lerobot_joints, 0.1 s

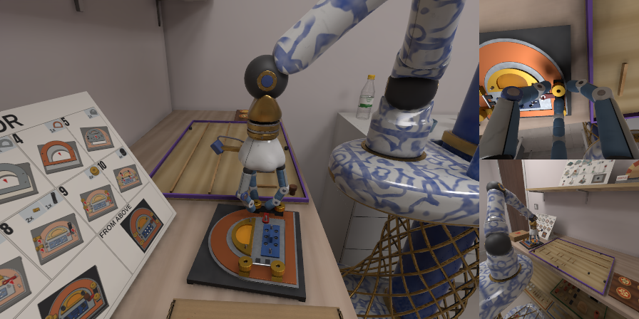R joints -66 39 -45 110 38 46 131, 434 227 44, 1 0 -100, -65 -76 0, 28, tips 0 -23 146, 20 11 147, -18 10 146. Torso joints 551. Base. Camera 451 669 348, 5 -90 -42, -100 -6 1
{"j1.pos": -66.3, "j2.pos": 39.1, "j3.pos": -45.1, "j4.pos": 110.0, "j5.pos": 37.6, "j6.pos": 46.4, "j7.pos": 131.0, "grip.pos": 20, "thumb_x.pos": 0.0, "thumb_y.pos": -22.7, "thumb_z.pos": 146.2, "index_x.pos": 19.7, "index_y.pos": 10.6, "index_z.pos": 147.1, "middle_x.pos": -18.2, "middle_y.pos": 9.8, "middle_z.pos": 146.2, "t1.pos": 550.7, "forward.pos": 0.0, "left.pos": 0.0, "turn_left.pos": 0.0}

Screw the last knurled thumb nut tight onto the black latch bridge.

{"j1.pos": -61.5, "j2.pos": 36.5, "j3.pos": -38.6, "j4.pos": 109.9, "j5.pos": 32.0, "j6.pos": 44.3, "j7.pos": 107.2, "grip.pos": 19, "thumb_x.pos": 0.0, "thumb_y.pos": -21.4, "thumb_z.pos": 146.7, "index_x.pos": 19.9, "index_y.pos": 10.4, "index_z.pos": 147.2, "middle_x.pos": -18.6, "middle_y.pos": 10.3, "middle_z.pos": 146.3, "t1.pos": 550.8, "forward.pos": 0.0, "left.pos": 0.1, "turn_left.pos": 0.0}
